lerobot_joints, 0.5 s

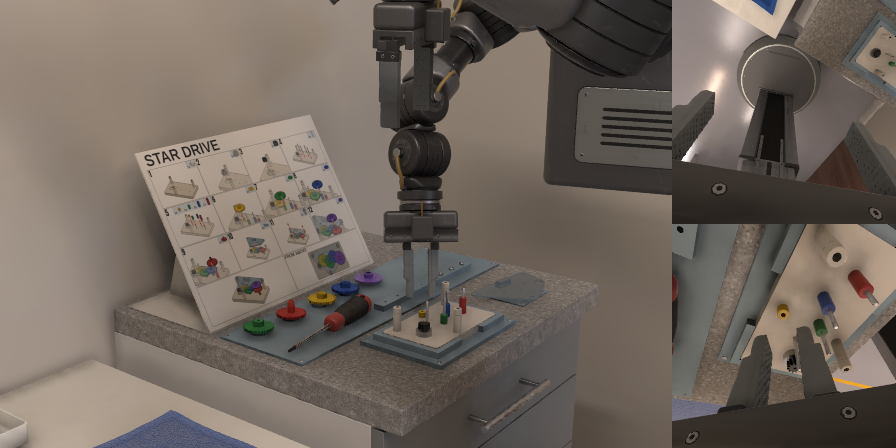R joints 79 46 -120 112 -46 -8 38, 379 -254 61, -11 26 -96, -93 -37 1, 23. L joints 119 5 -86 133 -74 25 -137, 314 38 394, 0 0 -100, 0 -100 0, 110. Torso joints 924. Camera -27 1119 593, 35 -89 -29, -93 -37 0
{"right_j1.pos": 78.9, "right_j2.pos": 45.6, "right_j3.pos": -120.5, "right_j4.pos": 112.0, "right_j5.pos": -45.6, "right_j6.pos": -7.7, "right_j7.pos": 38.1, "right_grip.pos": 21, "left_j1.pos": 118.7, "left_j2.pos": 4.9, "left_j3.pos": -86.1, "left_j4.pos": 133.2, "left_j5.pos": -73.7, "left_j6.pos": 24.7, "left_j7.pos": -137.1, "left_grip.pos": 100, "t1.pos": 924.0}

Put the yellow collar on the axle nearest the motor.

{"right_j1.pos": 77.7, "right_j2.pos": 37.1, "right_j3.pos": -120.9, "right_j4.pos": 116.0, "right_j5.pos": -57.7, "right_j6.pos": -25.2, "right_j7.pos": 89.8, "right_grip.pos": 21, "left_j1.pos": 118.8, "left_j2.pos": 4.6, "left_j3.pos": -86.0, "left_j4.pos": 133.1, "left_j5.pos": -73.7, "left_j6.pos": 24.7, "left_j7.pos": -136.8, "left_grip.pos": 100, "t1.pos": 924.3}
